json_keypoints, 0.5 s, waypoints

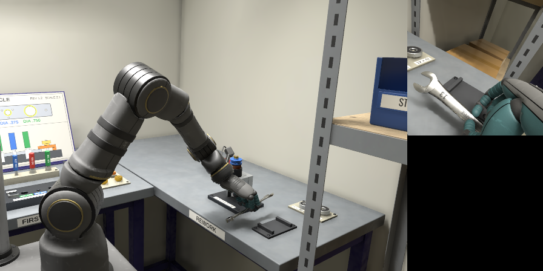R 518 -38 36, 42 3 -91, 7 -100 0, 2, tips 15 27 92, 16 45 90, 6 38 53. Base. Camera -156 -685 466, 60 77 -24, 80 -60 4
{"arm": {"points": [467.0, -42.0, 144.5, 517.1, -27.2, 35.9, 518.6, -49.2, 35.8], "thumb": [15.2, 26.8, 91.6], "index": [16.0, 44.7, 89.6], "middle": [5.6, 38.1, 52.7]}, "base": [0.0, 0.0, 0.000]}

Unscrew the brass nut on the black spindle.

{"arm": {"points": [494.4, -88.6, 161.0, 530.4, -64.4, 48.7, 531.7, -84.2, 46.6], "thumb": [17.9, 46.5, 77.6], "index": [18.8, 31.8, 82.3], "middle": [5.6, 37.9, 52.1]}, "base": [-0.1, -0.1, 0.000]}
